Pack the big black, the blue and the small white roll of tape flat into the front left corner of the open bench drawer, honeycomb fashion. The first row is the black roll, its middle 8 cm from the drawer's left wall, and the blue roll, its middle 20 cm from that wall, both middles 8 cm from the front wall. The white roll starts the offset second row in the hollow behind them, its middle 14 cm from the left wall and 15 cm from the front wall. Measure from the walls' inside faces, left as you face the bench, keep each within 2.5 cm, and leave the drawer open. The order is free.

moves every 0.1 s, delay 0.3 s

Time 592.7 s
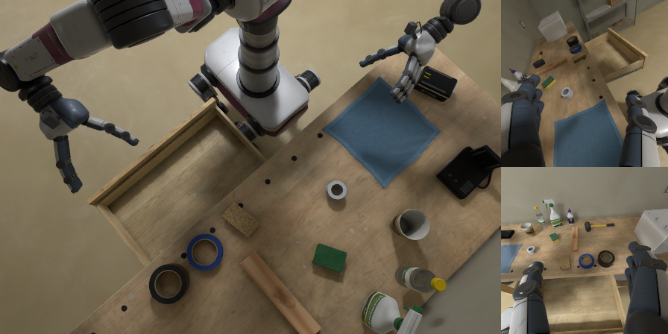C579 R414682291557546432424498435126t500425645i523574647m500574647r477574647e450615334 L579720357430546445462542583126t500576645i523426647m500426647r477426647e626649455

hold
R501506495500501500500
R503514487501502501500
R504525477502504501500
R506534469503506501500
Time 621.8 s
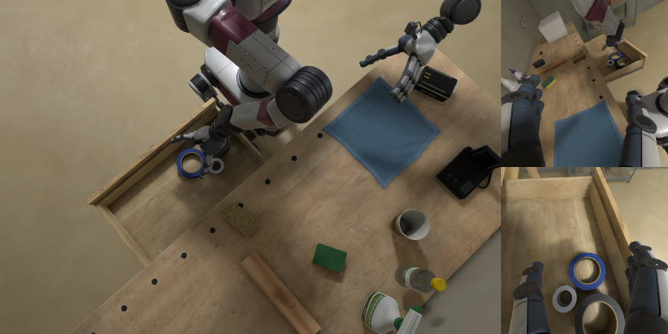C579 R442787319436570468445488583126t500424645i523574646m500574647r477574647e522684329 L580720357430546445462542583126t500576645i523426647m500426647r477426647e626649454

R504488499e500486505
Re502495504
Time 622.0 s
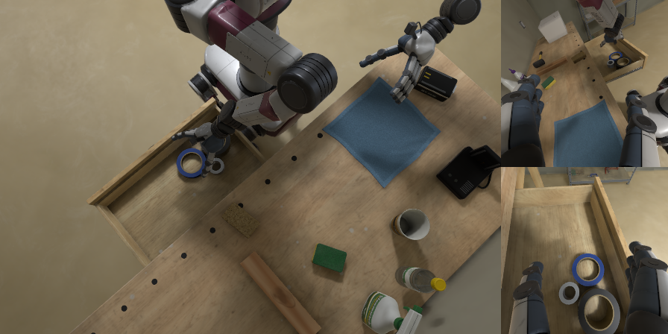C579 R444779319436570468445488583126t500424645i523574646m500574647r477574647e522672330 L579720357430546445462542583126t500576645i523426647m500426647r477426647e626649454

hold
hold
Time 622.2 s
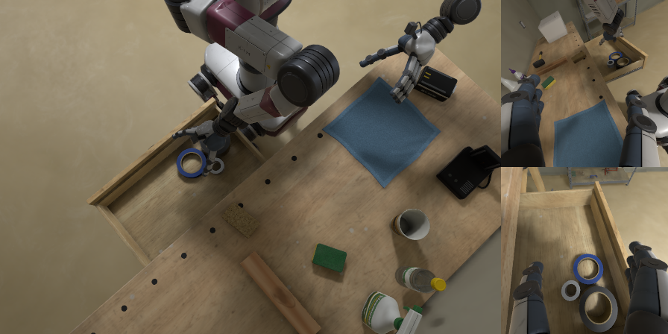C579 R446775319436569468445488583126t500424645i523574646m500574647r477574647e522666331 L579720357430546445462542583126t500576645i523426647m500426647r477426647e626649454

hold
hold
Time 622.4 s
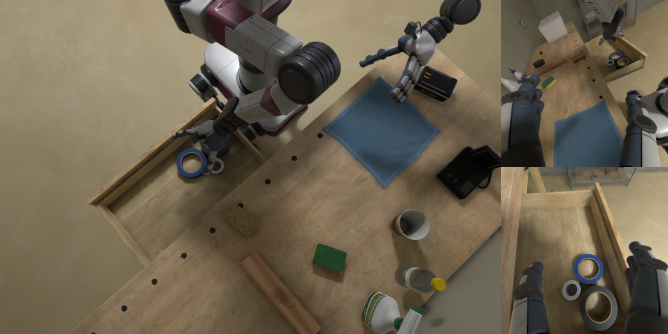C579 R446775319435569468446487583126t500424645i523574646m500574647r477574647e522665332 L579720357430546445462542583126t500576645i523426647m500426647r477426647e626649455

hold
hold
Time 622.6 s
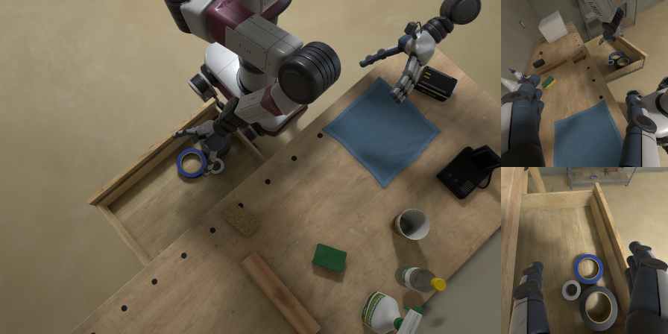C579 R446775319435569468446487583126t500424645i523574646m500574647r477574647e522665332 L579720357430546445462542583126t500576645i523426647m500426647r477426647e626649455

hold
hold
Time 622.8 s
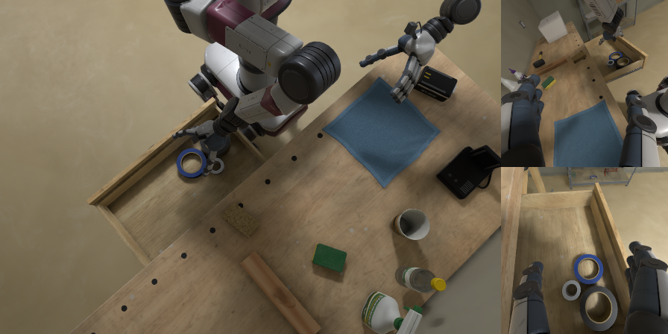C579 R446775319435569468446487583126t500424645i523574646m500574647r477574647e522665332 L579720357430546445462542583126t500576645i523426647m500426647r477426647e626649455

hold
hold
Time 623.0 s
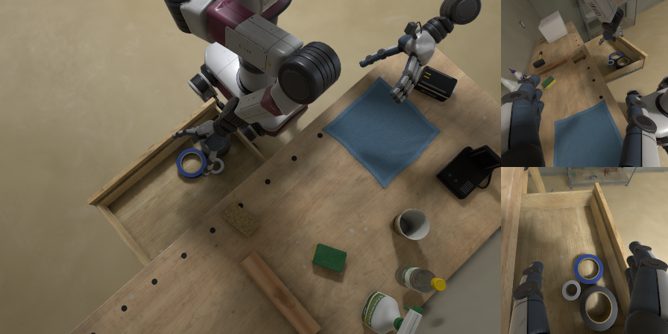C579 R446775319435569468446487583126t500424645i523574646m500574647r477574647e522665332 L579720357430546445462542583126t500576645i523426647m500426647r477426647e626649455

hold
hold
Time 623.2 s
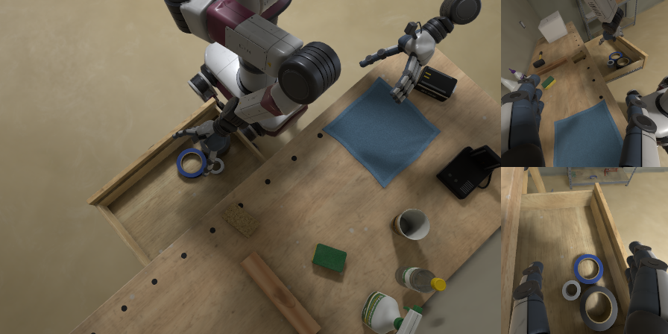C579 R446775319435569468446487583126t500424645i523574646m500574647r477574647e522665332 L579720357430546445462542583126t500576645i523426647m500426647r477426647e626649455

done
